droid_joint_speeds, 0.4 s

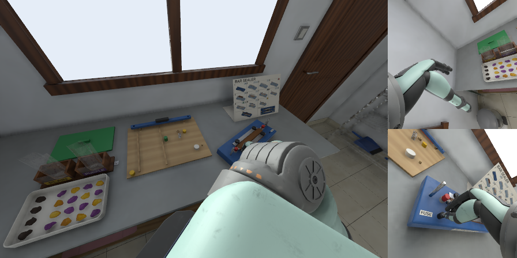R joints -50 6 49 130 64 -66 15, 71 -535 892, 4 -5 -100, 76 -64 6, 0, tips 13 34 104, 20 46 105, 6 43 105. L joints 13 130 20 107 143 -82 55, 385 328 1344, 0 0 -100, -100 0 0, 81, tips 13 10 103, 18 -89 104, 3 -90 105. Torso joints 319. Base. Head -52 44. Camera 68 -64 1450, 41 -57 -72, -79 -62 4

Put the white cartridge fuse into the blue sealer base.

[0.03, -0.03, -0.03, -0.05, -0.04, 0.05, -0.06, 1.00, 0.000, 0.000, 0.000, 0.000, 0.000, 0.000, 0.000, 0.000, 0.000, 0.00, 0.00, 0.00, 0.00, 0.00, 0.00, 0.00, 0.00, 0.000, 0.000, 0.000, 0.000, 0.000, 0.000, 0.000, 0.000, 0.000, 0.000, 0.000, 0.000, 0.000, 0.00, 0.00]
